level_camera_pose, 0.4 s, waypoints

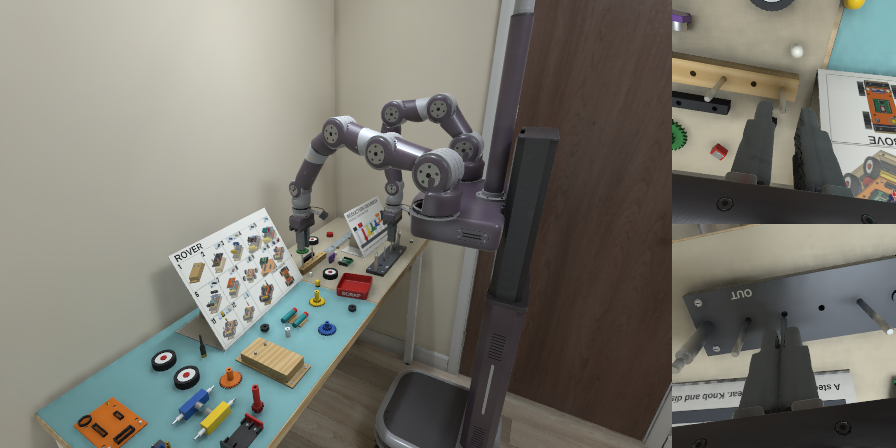R 225 598 1294, 0 100 0, -49 0 -87, 5. L -129 562 1160, 0 100 0, -50 0 -87, 20. Base. Camera 684, 0 38 92, 100 1 0
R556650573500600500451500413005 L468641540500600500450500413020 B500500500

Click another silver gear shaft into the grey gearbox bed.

R556650573500600500451500413000
